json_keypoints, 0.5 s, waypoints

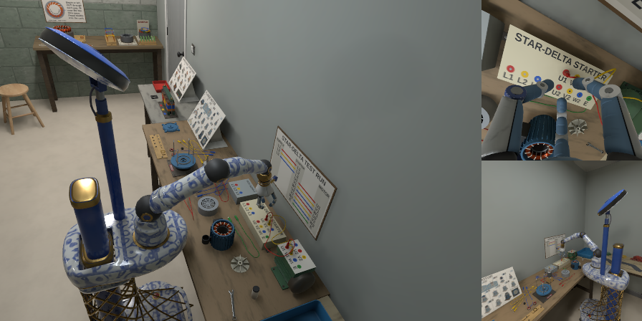R 645 31 166, 18 -3 -98, -7 -100 2, 34, tips 0 -23 147, 24 14 146, -20 12 147. Base. Camera -45 -969 1302, 37 72 -59, 92 -38 11
{"arm": {"points": [623.1, 35.1, 283.6, 647.0, 57.9, 165.1, 643.2, 4.4, 166.2], "thumb": [0.0, -23.0, 146.7], "index": [24.3, 13.9, 146.3], "middle": [-20.3, 11.8, 147.0]}, "base": [0.0, 0.0, 0.000]}

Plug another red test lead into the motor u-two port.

{"arm": {"points": [545.4, 79.9, 273.8, 587.3, 106.1, 161.6, 611.9, 63.6, 172.1], "thumb": [0.0, -22.8, 146.7], "index": [19.9, 11.5, 146.9], "middle": [-19.9, 11.8, 147.2]}, "base": [-0.2, 0.1, 0.000]}
